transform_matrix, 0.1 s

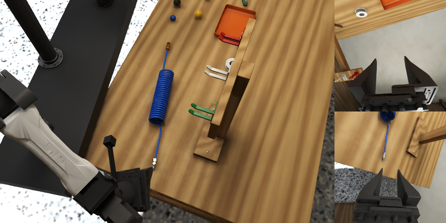R 369 -332 100, 38 44 -81, 88 9 46, 40. L 446 286 223, 94 -25 -25, 29 95 14, 75. Camera 487 -532 890, -10 44 -89, 98 19 -2
right matrix: -0.279 0.882 0.380 0.369 0.892 0.092 0.442 -0.332 0.355 0.462 -0.813 0.100; gripper: 0.040
left matrix: -0.207 0.287 0.935 0.446 0.206 0.947 -0.245 0.286 -0.957 0.142 -0.255 0.223; gripper: 0.075

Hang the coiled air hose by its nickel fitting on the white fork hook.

right matrix: -0.217 0.936 0.276 0.369 0.871 0.058 0.488 -0.331 0.441 0.346 -0.828 0.091
